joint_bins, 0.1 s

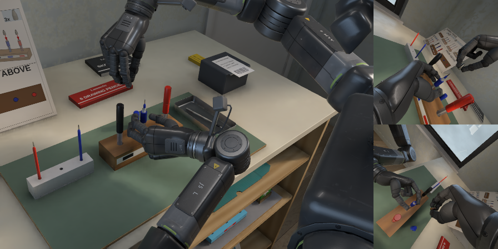R joints 113 34 -89 73 127 -78 -52, 558 -110 973, -1 -1 -100, -3 100 -1, 4, tips 15 35 124, 24 55 125, 7 52 124, -10 41 60, -22 41 54. L joints 54 -3 -77 107 -39 -105 152, 502 -105 892, 85 -49 -21, -50 -87 1, 25, tips 15 -27 124, 24 -66 126, 7 -67 125, -10 -41 60, -22 -40 54. Torso joints 175. Base. Camera 136 432 1376, 35 -72 -60, -85 -51 12

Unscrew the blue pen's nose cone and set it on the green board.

127 131 122 135 119 143 146 0 128 128 128 128 128 128 128 128 128 128 128 128 128 128 128 128 128 128 128 128 128 128 66 128 128 128 128 128 128 128 128 128 128 128 128 128 128 128 128 128 128 128
